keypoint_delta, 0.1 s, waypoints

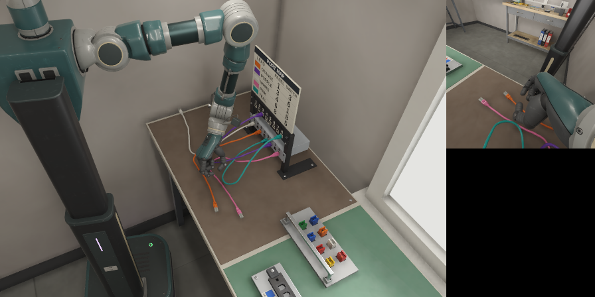R -24 980 803, 29 88 -37, -79 1 -61, 8, tips 17 30 106, 18 64 108, 6 43 74, -10 40 66, -21 39 59. Base. Camera 1908, 0 73 68, 100 0 0

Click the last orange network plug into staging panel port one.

R501540481483501483486501495t500500500i500500500m500500500r500501500l500500500 B500500500
